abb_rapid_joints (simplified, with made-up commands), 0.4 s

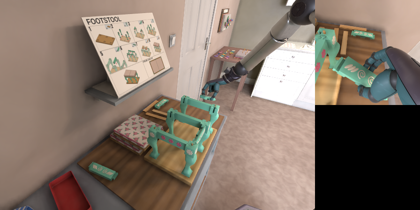R joints 51 65 -5 78 -102 -38 99, 512 -388 183, 16 39 -91, 88 -47 -5, 33, tips 15 22 124, 24 70 125, 6 70 125, -10 42 56, -22 42 51. Torso joints 867. Base. Camera 506 487 659, 30 -78 -55, -93 -36 1
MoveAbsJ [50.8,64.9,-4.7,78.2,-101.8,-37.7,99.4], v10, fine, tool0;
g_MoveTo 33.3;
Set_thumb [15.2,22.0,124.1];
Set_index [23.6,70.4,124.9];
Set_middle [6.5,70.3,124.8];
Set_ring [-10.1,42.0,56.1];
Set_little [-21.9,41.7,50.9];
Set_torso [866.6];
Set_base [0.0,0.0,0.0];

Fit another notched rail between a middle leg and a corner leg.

MoveAbsJ [54.3,55.5,-3.3,90.6,-97.8,-40.5,111.2], v200, fine, tool0;
g_MoveTo 18.4;
Set_thumb [16.3,38.2,120.4];
Set_index [22.7,61.7,123.1];
Set_middle [6.1,61.5,122.0];
Set_ring [-10.2,42.2,56.0];
Set_little [-21.3,41.3,51.1];
